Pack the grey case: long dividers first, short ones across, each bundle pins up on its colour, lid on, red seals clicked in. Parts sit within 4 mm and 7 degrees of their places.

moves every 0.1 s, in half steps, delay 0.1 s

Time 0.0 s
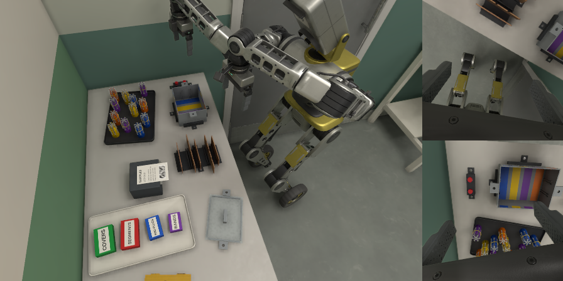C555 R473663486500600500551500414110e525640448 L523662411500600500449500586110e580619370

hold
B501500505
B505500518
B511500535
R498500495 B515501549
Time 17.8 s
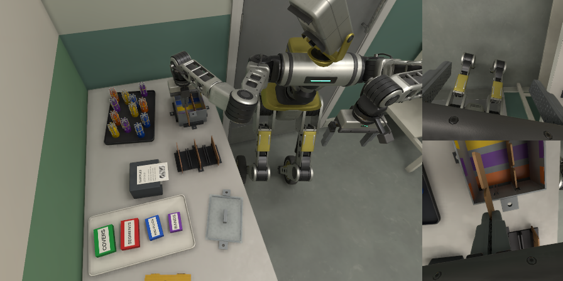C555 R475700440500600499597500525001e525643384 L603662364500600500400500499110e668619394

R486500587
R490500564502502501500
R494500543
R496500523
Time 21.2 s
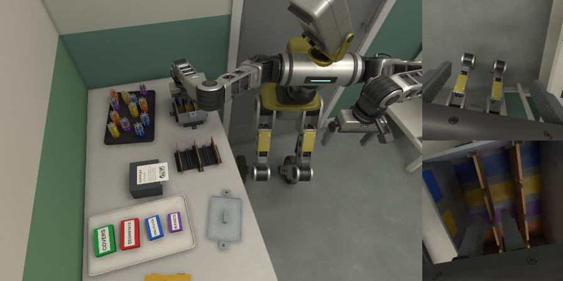C555 R472723459501600500597500525023e501645397 L603662364500600500400500499110e668619394

R501450494
R504438486
R513448454
R521466417
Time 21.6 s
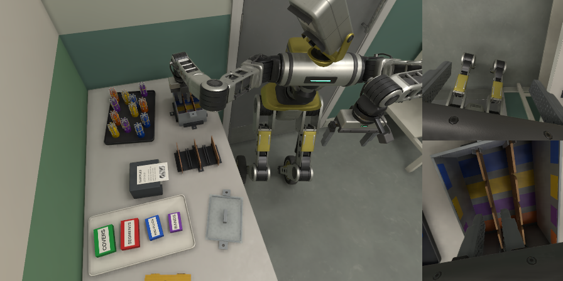C555 R473713458500600500597500525023e505643395 L603662365500600500400500499110e668619394

R529484392
R532496382
R532500378
R532500375
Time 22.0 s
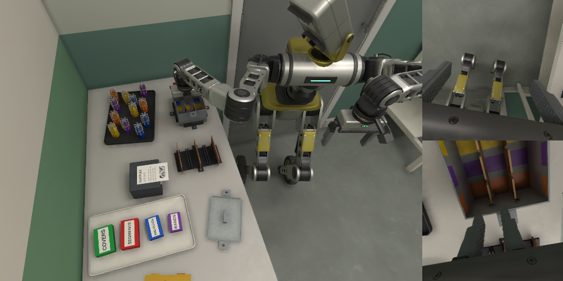C555 R478708436500600500597500525023e527643384 L603662364500600500400500499110e668619394

R531500377
R531502379
R529506392
R524508407
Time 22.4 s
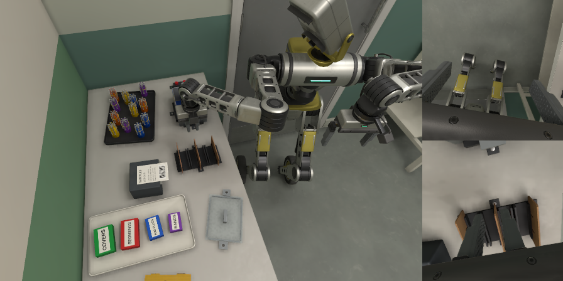C555 R485708409500600500597500525023e551647379 L603662364500600500400500499110e668619394

R517512436
R509514466
R502510485
hold
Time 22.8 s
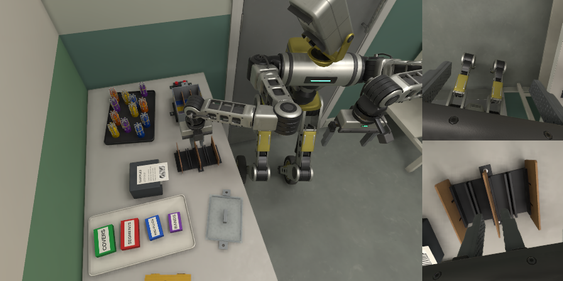C555 R489711395500600500597500525023e559650380 L603662364500600500400500499110e668619394

R500502500
hold
hold
R499510502
R499522502
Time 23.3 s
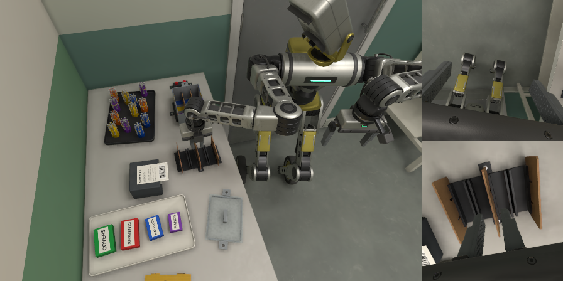C555 R489711394500600500597500525023e560651380 L603662364500600500400500499110e668619394

R499534502501502503500
R500542500
R500540500500500500500
R500528500
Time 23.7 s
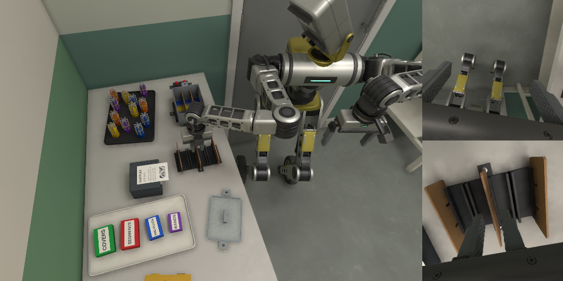C555 R489718394499600500597501525023e560655379 L603662364500600500400500499110e668619394

R500514500
R500506500
hold
hold
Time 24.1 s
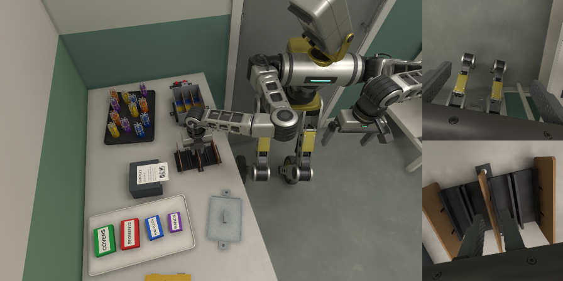C555 R489722394500600500597500525023e559657379 L603662364500600500400500499110e668619394

R500498500500500500476
hold
hold
hold
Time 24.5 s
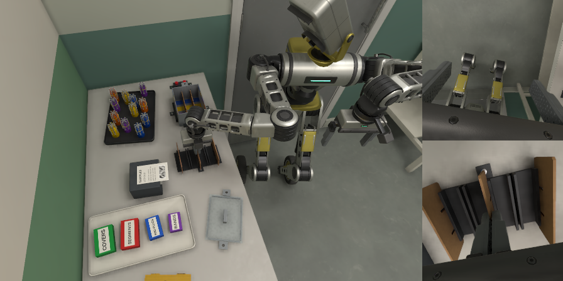C555 R489722394500600500597500525001e559657379 L603662364500600500400500499110e668619394

hold
R500488500
R500470500
R500442500
R500420500
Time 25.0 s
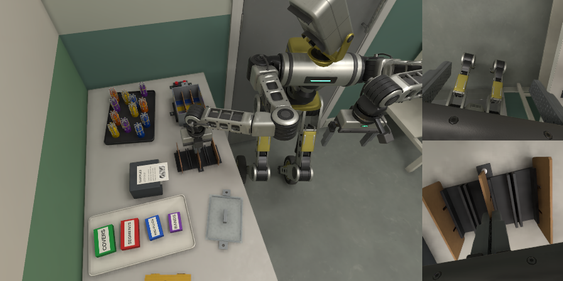C555 R489719394500600500597500525001e559655379 L603662364500600500400500499110e668619394

R498420515500494500500
R493434535500484500500e489454507
R489456563500462500500e474452508
R484476586500436500500e458454508
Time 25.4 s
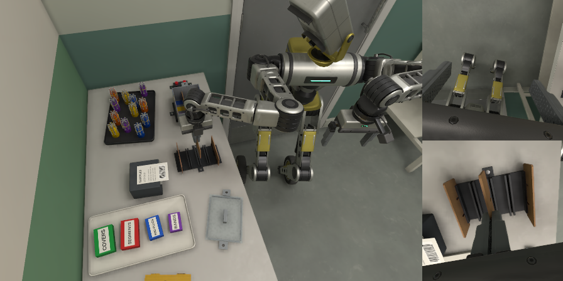C555 R488703398499600500595501530001e559646380 L603662364500600500400500499110e668619394

R483490597500422500500e446456510
R483498597502418501500e437454516
R484500595502418501500
R484500595502416501500
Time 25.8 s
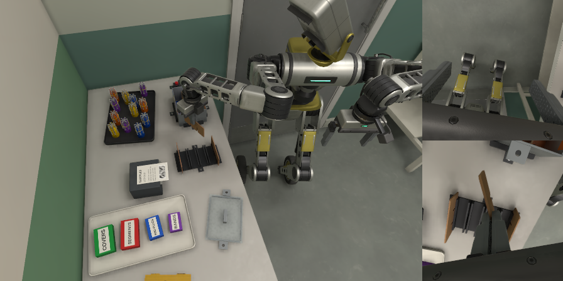C555 R485700418500600499567501575001e548635383 L603662364500600500400500499110e668619394

R483500597503416499500
R484500595503418499500
R486500582500428500500
R489500570500440500500
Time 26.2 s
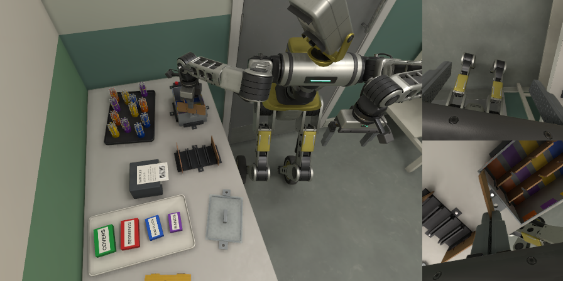C555 R481700439500600500511500599001e531624391 L603662364500600500400500499110e668619394

R491500551502456501500
R494500529502472501500
R496500514502486501500
hold
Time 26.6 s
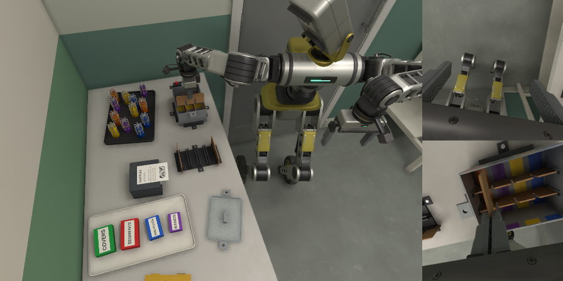C555 R480700450500600500477500597001e522618398 L603662365500600500400500499110e668619394

hold
hold
R501510498
R501522498
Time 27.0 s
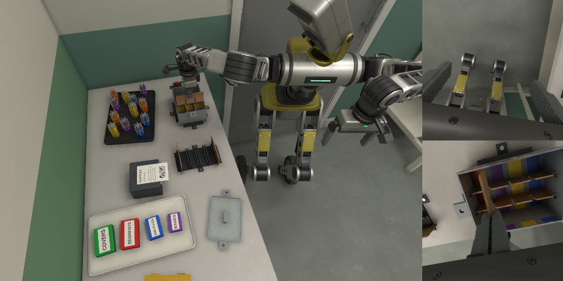C555 R479700451500600500475500597001e522618399 L603662364500600500400500499110e668619394

R499534497
R498542499
R500550500
R500556500
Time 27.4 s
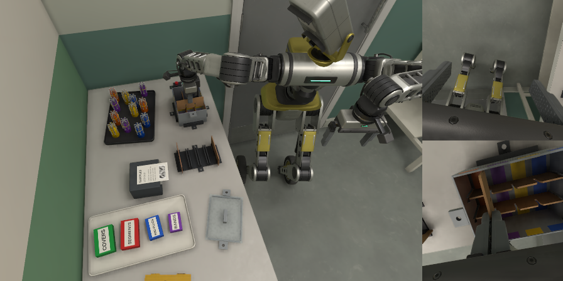C555 R479708450500600500475500597001e519620399 L603662364500600500400500499110e668619394

R500558500497500501500
R500556500
R500546500500500500500
R500532500
